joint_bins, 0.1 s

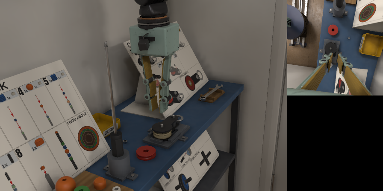R joints 18 41 106 0 34 71, 747 -235 105, 0 0 -100, 100 1 0, 23. Torso joints 47. Camera 272 506 495, 54 -75 -38, -83 -56 -7

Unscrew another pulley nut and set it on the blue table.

130 127 129 130 127 157 33 128
